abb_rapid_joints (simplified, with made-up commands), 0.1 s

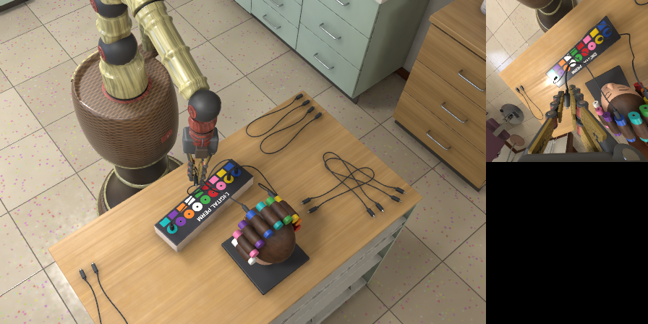R joints 20 8 20 88 -11 62 32, 553 -237 1165, -3 -16 -99, 73 67 -14, 12. Torso joints 260. Base. Camera 1104 -831 2437, -30 46 -83, 82 58 2
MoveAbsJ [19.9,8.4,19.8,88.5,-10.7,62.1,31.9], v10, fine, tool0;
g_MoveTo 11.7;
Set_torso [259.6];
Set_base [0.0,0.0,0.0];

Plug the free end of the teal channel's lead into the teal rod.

MoveAbsJ [13.1,14.7,17.9,81.7,-13.5,65.9,24.6], v400, fine, tool0;
g_MoveTo 0.0;
